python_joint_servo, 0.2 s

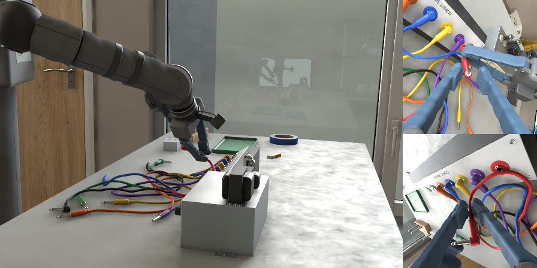R joints 85 63 -105 83 -66 49 19, 619 -337 107, 34 55 -76, -42 -64 -65, 6. L joints 67 -2 -82 79 -152 55 79, 574 -290 157, 42 -66 -62, -8 -71 70, 25. Camera 477 -1558 388, 11 98 -18, 99 -11 2
right.servo_j([1.481, 1.101, -1.837, 1.450, -1.158, 0.863, 0.327])
right.gripper.move(0.006)
left.servo_j([1.178, -0.043, -1.428, 1.383, -2.652, 0.967, 1.372])
left.gripper.move(0.025)

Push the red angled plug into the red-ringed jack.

right.servo_j([1.479, 1.102, -1.836, 1.450, -1.155, 0.862, 0.324])
right.gripper.move(0.000)
left.servo_j([1.156, -0.076, -1.426, 1.323, -2.668, 0.930, 1.375])
